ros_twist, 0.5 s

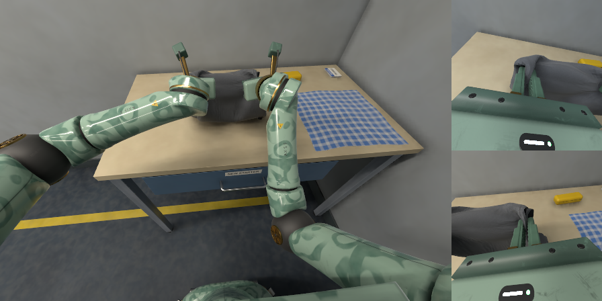R 677 -152 976, 93 -1 -38, 5 -99 14, 7. L 679 35 982, 92 0 -38, -2 -100 -4, 10. Base. Head -6 52. Camera 185 -7 1266, 62 -6 -79, -10 -100 0

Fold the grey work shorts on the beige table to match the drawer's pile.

right_twist: {linear: {x: -0.093, y: -0.001, z: -0.044}, angular: {x: 0.01, y: 0.22, z: -0.01}}
right_gripper: {position: 0.005}
left_twist: {linear: {x: -0.094, y: 0.001, z: -0.046}, angular: {x: -0.01, y: 0.20, z: 0.00}}
left_gripper: {position: 0.006}
cmd_vel: {linear: {x: 0.000, y: 0.000}, angular: {z: 0.000}}
head: {pan: 0.00, tilt: 0.00}
